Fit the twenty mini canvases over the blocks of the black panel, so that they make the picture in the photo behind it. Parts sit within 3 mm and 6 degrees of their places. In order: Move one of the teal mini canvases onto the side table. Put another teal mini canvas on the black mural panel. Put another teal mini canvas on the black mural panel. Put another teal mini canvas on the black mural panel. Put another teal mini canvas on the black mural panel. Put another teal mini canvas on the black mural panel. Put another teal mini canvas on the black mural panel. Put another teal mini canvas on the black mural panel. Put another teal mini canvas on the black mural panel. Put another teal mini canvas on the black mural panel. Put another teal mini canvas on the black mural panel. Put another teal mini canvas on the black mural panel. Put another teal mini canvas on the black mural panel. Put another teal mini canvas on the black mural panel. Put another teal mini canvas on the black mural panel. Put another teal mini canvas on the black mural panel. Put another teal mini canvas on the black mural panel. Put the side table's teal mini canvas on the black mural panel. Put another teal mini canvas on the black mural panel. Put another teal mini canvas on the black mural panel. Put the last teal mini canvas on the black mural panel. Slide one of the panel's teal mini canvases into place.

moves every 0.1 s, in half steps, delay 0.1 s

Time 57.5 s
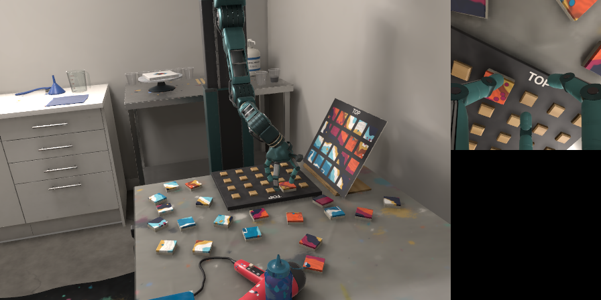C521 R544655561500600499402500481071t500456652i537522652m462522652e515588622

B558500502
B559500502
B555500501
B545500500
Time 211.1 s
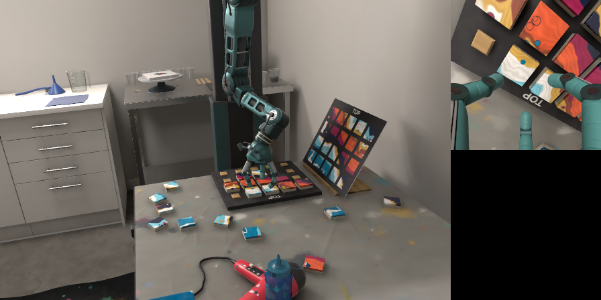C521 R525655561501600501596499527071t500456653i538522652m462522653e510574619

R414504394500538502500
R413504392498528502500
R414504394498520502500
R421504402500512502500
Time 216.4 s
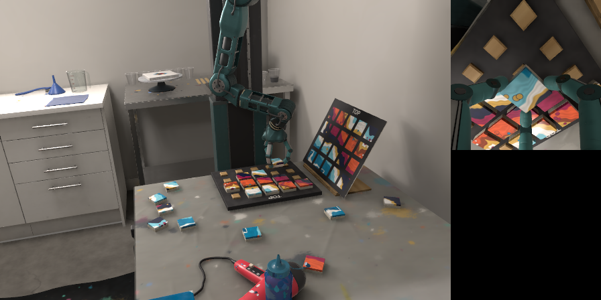C521 R544653605500600499549499413058t500463652i532519652m467519652e495572613

hold
hold
hold
hold
R500516500
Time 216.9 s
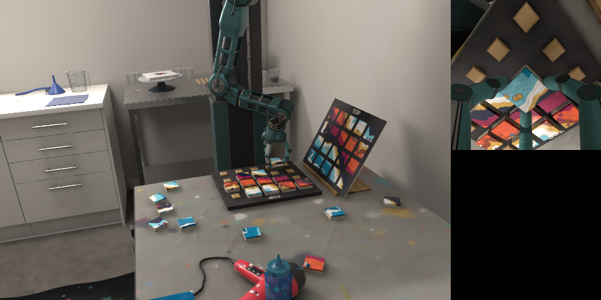C521 R544653605500600500548500412058t500463652i532519652m467519652e495572613

R500532500
R502540500
R502538500500502500500
R500532500
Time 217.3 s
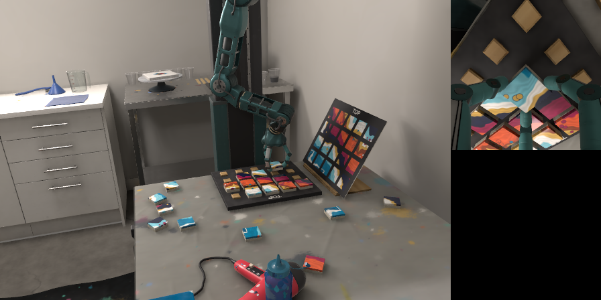C521 R544658606500600500548500412058t500463652i532519652m467519652e497572613

R500524500
R500516500
R500512500
hold
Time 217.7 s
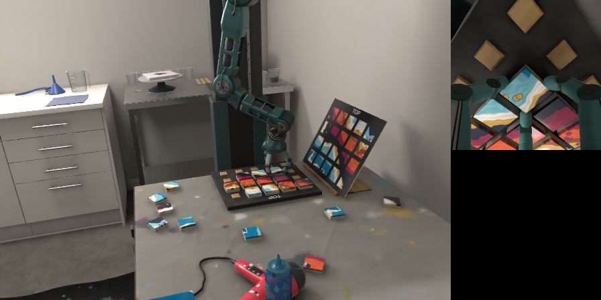C521 R544664606500600500547500412058t500463652i532519652m467519652e499573612

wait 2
Rt500504499i495497499m506496499
R500498500t500502500i498499500m502499500
Rt500499500i501500500m499500500
Rt500499500
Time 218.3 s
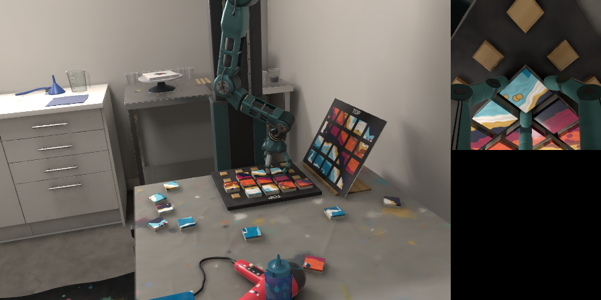C521 R544664606500600500547500412059t500463652i533519652m467519652e500573612

R500498500t500498500i501501500m499501500
R500496500t500498500i502501500m498501500
R500490500t500496500i504502500m496502500
R500480500t500496500
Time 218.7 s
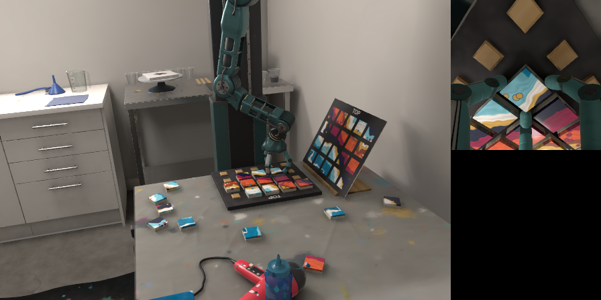C521 R544664606500600500547500412063t500460652i534520652m465520652e500573612

R500466500
R502454498500504500500
R513450496500520500500t500499500
R528450491500540500500
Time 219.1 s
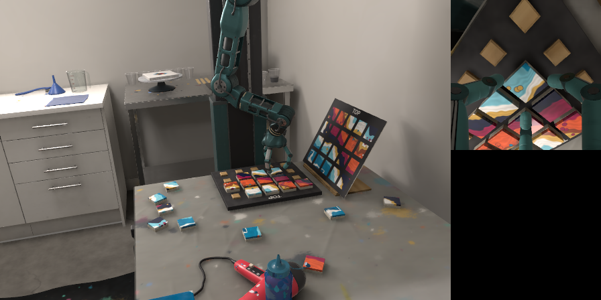C521 R544658605500600500547500411070t500457652i537521652m462522652e497572613

R552454475500564500500
R571456459500582500500
R581458440500592500500
R584458424500594500500
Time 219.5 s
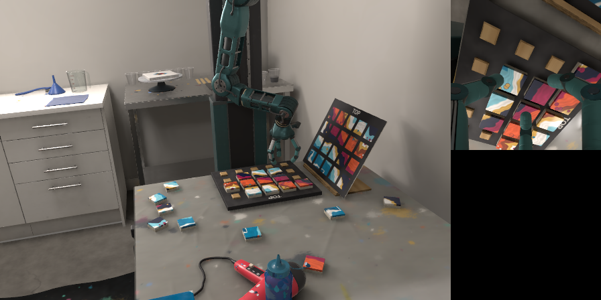C521 R553648601500600500507500400070t500456652i537522652m462522652e500573615

R578458409500592500500
R574458398500590500500
R564462388500588500500
R553464382498582500500
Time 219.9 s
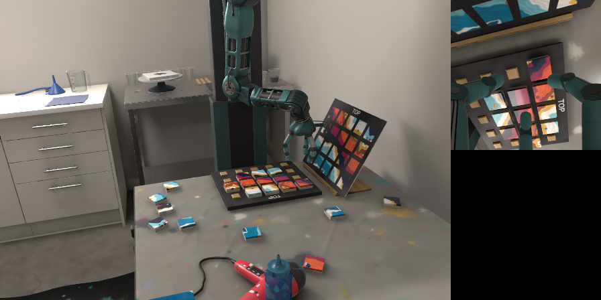C521 R570639583499600500444500417070t500456652i537522652m462522652e511575611

R542464376498578500500
R534466374498574500500
R525468370498572500500
R514470370498568500500
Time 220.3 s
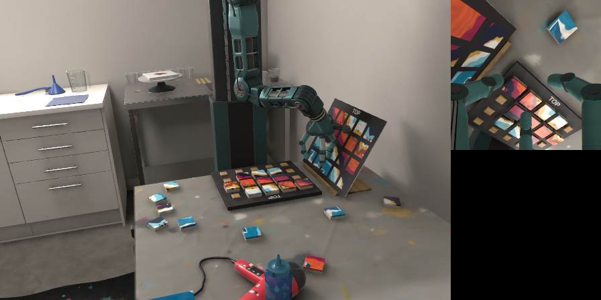C521 R580632558500600501408500460070t500456652i537522652m462522652e521576601

R505470369498566500500
R497470367498564500500
R488470369500562500500
R482472370500562502500
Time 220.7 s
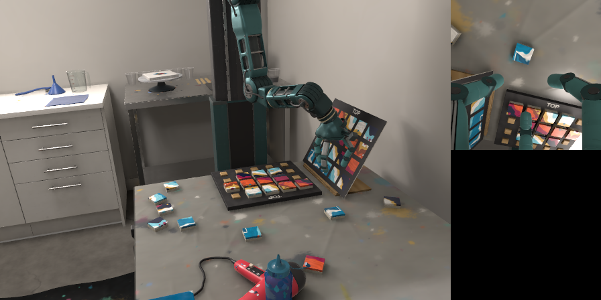C521 R581625530500600501400500507070t500456652i537522652m462522652e529573587

R476472371498560502500
R469472372498558502500
R461474374498556500500
R454474375498556500500
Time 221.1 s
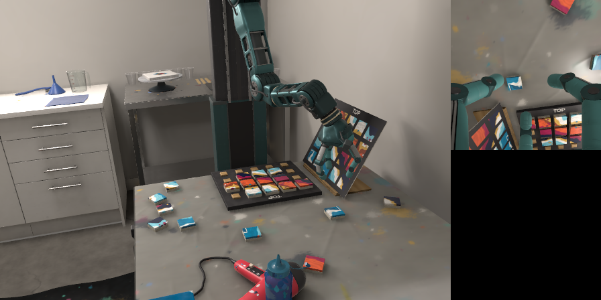C521 R576620503500600501413499549070t500456652i537522652m462522652e534568571

R448476378498554502500
R443476381498554502500
R443478392498548502500
R449480405498542500500
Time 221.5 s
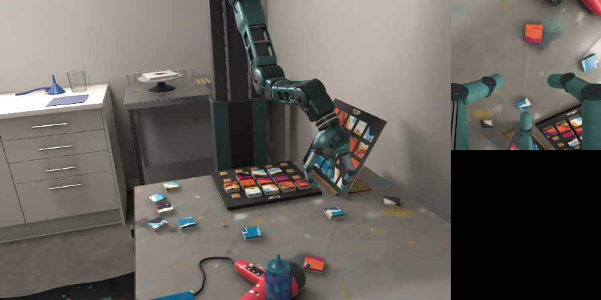C521 R566615478500600501438499579070t500456652i537522652m462522652e535558554

R463486436498528500500
R478492465498516502500
R492498488500506502500
hold
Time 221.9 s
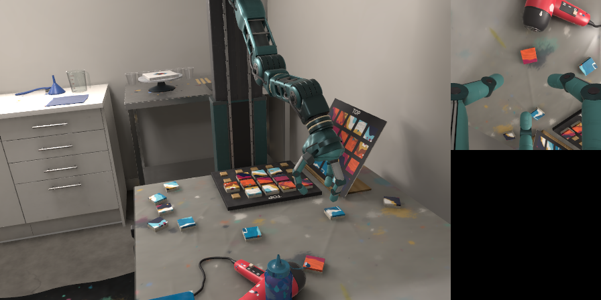C521 R558612463500600500457500590070t500456652i537522652m462522652e534549543

hold
hold
R500500500
hold
R500502500
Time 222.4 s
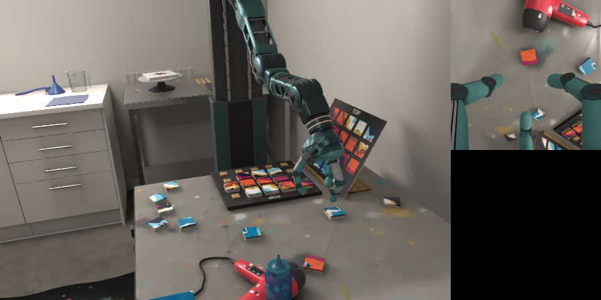C521 R557611463500600500458500591070t500456652i537522652m462522652e534548543

R500510500e500512502
R500522500e500526502
R500536500e500538502
R500546500e500544500
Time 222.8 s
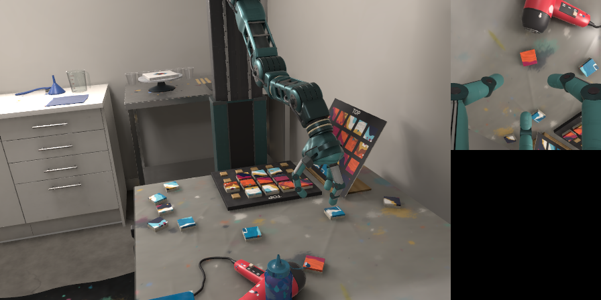C521 R557615463500600500458500591070t500456652i537522652m462522652e534551543

R500554500e500546500
R500556500e500546500
R500552500e500546500
R500546500e500546500
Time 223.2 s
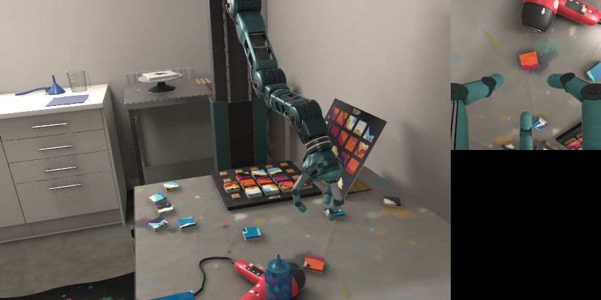C521 R557626463500600500458500591070t500456652i537522652m462522652e534560543

R500544500e500546502
R500544500e500546502
R500546500e500546500
R500544500e500546500
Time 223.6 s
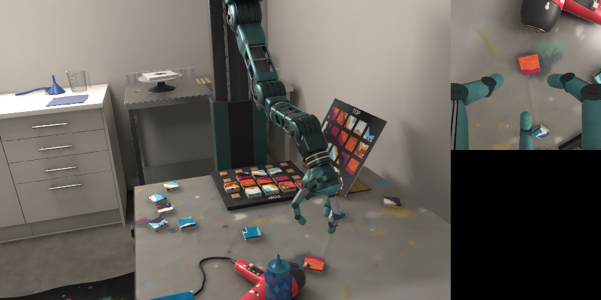C521 R557635463500600500458500591070t500456652i537522652m462522652e534569543

R500546500e500546500
R500544500e500546502
R500544500e500546500
R500544500e500546500
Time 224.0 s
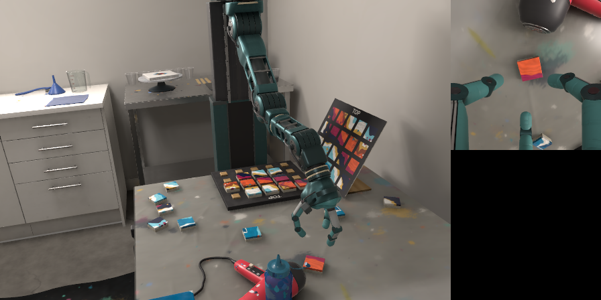C521 R557645463500600500458500591070t500456652i537522652m462522652e534579543

R500546500e500546500
R500544500e500546502
R500536500e500546502
R500526500e500540502
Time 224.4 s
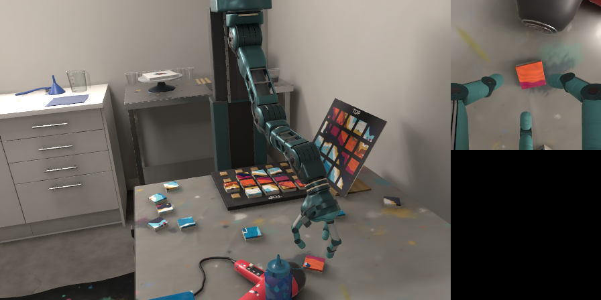C521 R557654463500600500458500591070t500456652i537522652m462522652e534588543

R500512500
hold
hold
hold
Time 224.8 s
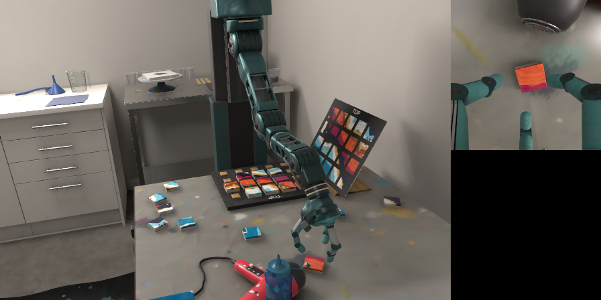C521 R557656463500600500458500591070t500456652i537522652m462522652e534593543

hold
R494524501500502500500
R488546500500504500500
R490556500
R496548499
